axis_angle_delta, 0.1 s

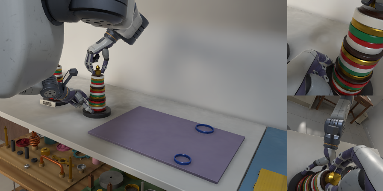R 636 -47 194, 0 0 -100, -56 83 0, 24, tips 15 27 125, 24 66 125, 6 66 125, -10 40 66, -21 39 60. L 628 -20 27, 20 -68 -70, -96 -27 -2, 53, tips 21 -1 125, 18 -94 126, 6 -44 73, -10 -40 65, -21 -40 59. Base. Camera -427 -375 468, 94 11 -32, 14 -99 7

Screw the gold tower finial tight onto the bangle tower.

right position: 0.2 0.0 -0.2; rotation: 0.04 0.19 -0.98 0.5; gripper: 0.6; thumb: 0.1 1.3 -0.3; index: -0.1 -0.4 -0.1; middle: 0.0 -0.4 -0.2; ring: 0.0 0.0 -0.3; little: 0.0 0.0 -0.3
left position: -0.1 0.1 -1.3; rotation: 0.56 0.82 0.14 1.4; gripper: 5.2; thumb: -0.7 0.0 0.0; index: -0.3 0.0 0.0; middle: 0.0 0.0 0.0; ring: 0.0 0.0 0.0; little: 0.0 0.0 0.0
base: 0.0 0.0 0.0
